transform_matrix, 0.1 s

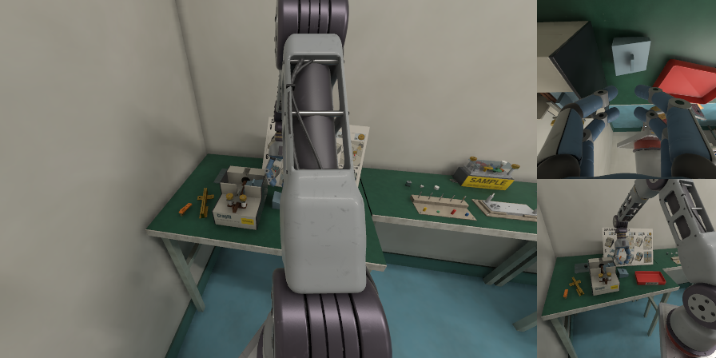R 623 -367 924, -22 38 -90, -87 -50 0, 23, tips 18 -19 146, 18 19 146, -18 19 146, -18 -19 146. Base. Head -50 37. Camera 270 123 1388, 51 -62 -60, -77 -64 0
matrix: 0.448 -0.867 -0.216 0.623 -0.780 -0.498 0.379 -0.367 -0.437 -0.001 -0.900 0.924; gripper: 0.023; thumb: 0.018 -0.019 0.146; index: 0.018 0.019 0.146; middle: -0.018 0.019 0.146; ring: -0.018 -0.019 0.146
base: 0.000 0.000 0.000
head: -0.881 0.642

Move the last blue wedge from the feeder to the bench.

matrix: 0.445 -0.868 -0.222 0.652 -0.777 -0.497 0.387 -0.341 -0.446 0.000 -0.895 0.964
